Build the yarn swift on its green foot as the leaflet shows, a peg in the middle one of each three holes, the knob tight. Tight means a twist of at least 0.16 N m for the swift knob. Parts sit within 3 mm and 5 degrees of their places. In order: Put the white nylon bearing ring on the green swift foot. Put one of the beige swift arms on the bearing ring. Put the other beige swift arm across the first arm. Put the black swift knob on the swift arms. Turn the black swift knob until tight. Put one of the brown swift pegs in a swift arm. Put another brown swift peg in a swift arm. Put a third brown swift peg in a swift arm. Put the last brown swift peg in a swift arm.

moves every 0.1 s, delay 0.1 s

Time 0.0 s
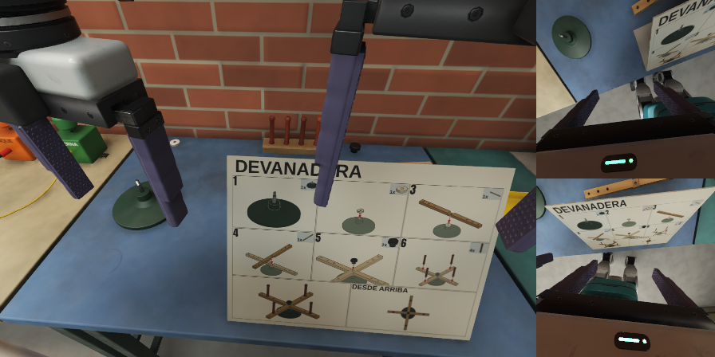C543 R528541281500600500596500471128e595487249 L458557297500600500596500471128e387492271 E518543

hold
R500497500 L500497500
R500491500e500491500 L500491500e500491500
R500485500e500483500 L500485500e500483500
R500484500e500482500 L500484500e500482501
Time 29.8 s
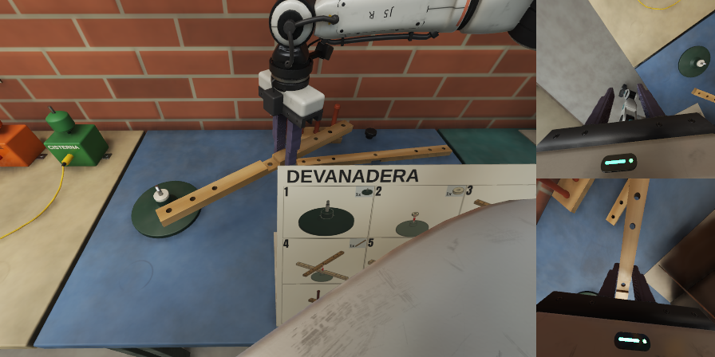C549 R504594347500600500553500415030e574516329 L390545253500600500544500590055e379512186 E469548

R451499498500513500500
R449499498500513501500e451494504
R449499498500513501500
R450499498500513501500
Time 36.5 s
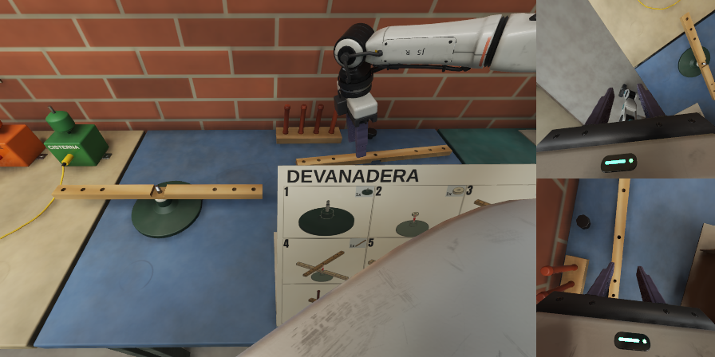C549 R565610376530595504511500401053e596529322 L390545253500600500544500590055e379512186 E469548

R552506517501499495500
R548510516501499496500
R542515513500499496500
R528518509
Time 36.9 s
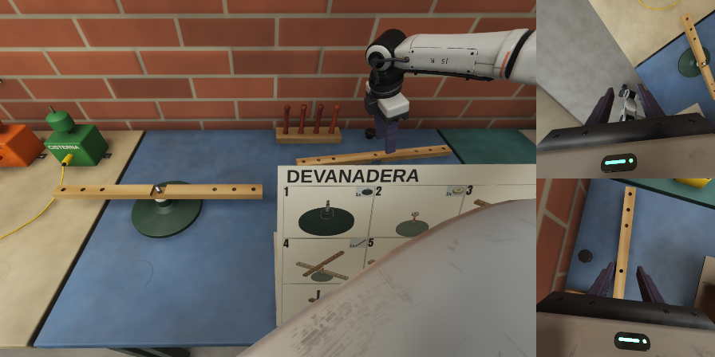C549 R586614383536593504512500401053e601532319 L390545253500600500544500590055e379512186 E469548

R513518505501499499500
R504511502
hold
R500500500
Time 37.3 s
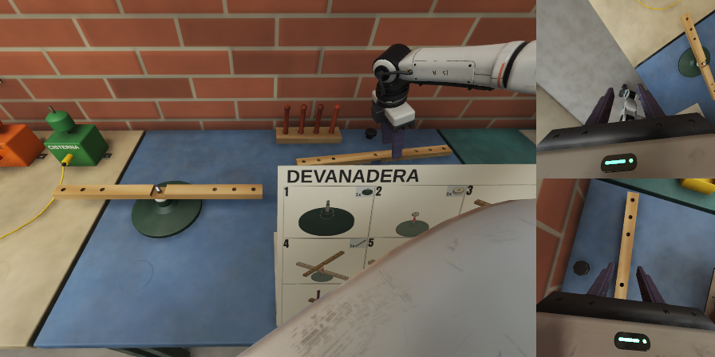C549 R590619385537593505513500401053e601533319 L390545253500600500544500590055e379512186 E469548

hold
hold
R498507502500499499500
R497515503
R498518503
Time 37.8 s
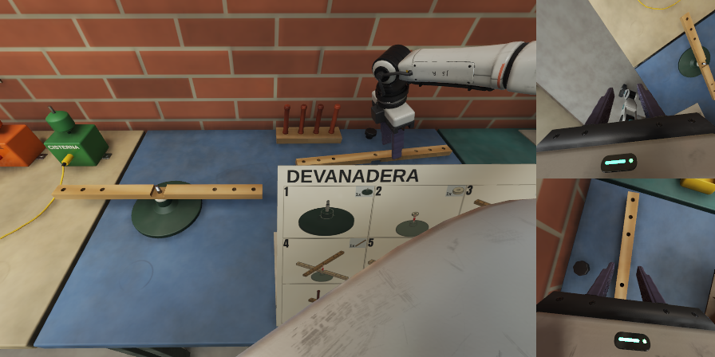C549 R589621385537593506514500401053e599534321 L390545253500600500544500590055e379512186 E469548

R499515501
R500509500
R500503500
hold
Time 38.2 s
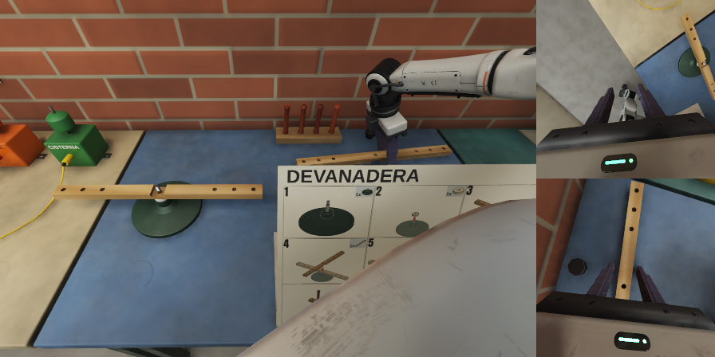C549 R589627386538593505514500401053e598535322 L390545253500600500544500590055e379512186 E469548

R500500500500500500460
R500500500500500500460
R500500500500500500460
R500500500500500500460
R500500500500500500471
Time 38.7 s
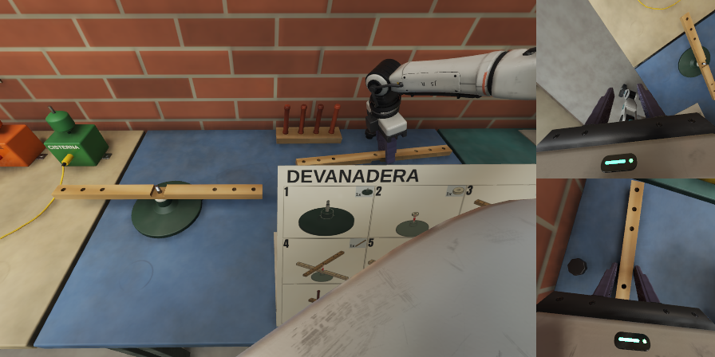C549 R589627386538593505514500401030e598535322 L390545253500600500544500590055e379512186 E469548

hold
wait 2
R500490500
R500478500
R499465500
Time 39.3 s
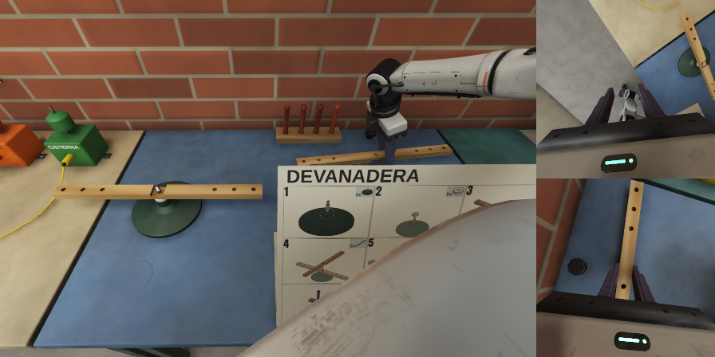C549 R589625385538592505514500401030e598535321 L390545253500600500544500590055e379512186 E469548

R498456499
R491454498499499500500
R482457495499498500500
R467469492500496500500
